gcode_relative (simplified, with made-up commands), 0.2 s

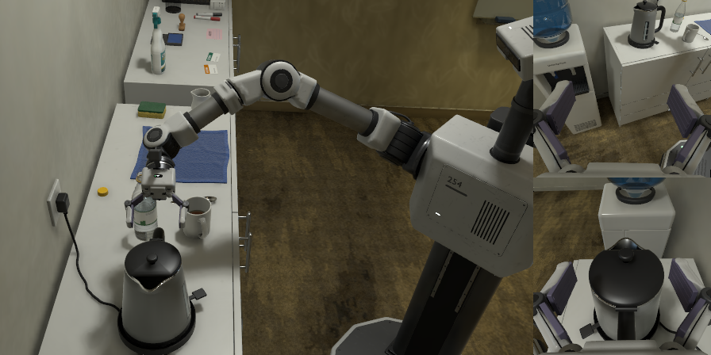R 713 -464 277, 66 69 -31, 72 -69 1, 96. L 548 280 395, 42 -87 -28, -90 -43 -1, 96. Camera 1209 194 1061, -62 -48 -62, -66 75 9

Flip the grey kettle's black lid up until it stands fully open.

T1 G91 G1 X1.4 Y0.9 Z-1.6 A0.3 B0.4 C-0.2 S96.0
T2 G91 G1 X0.0 Y0.1 Z0.0
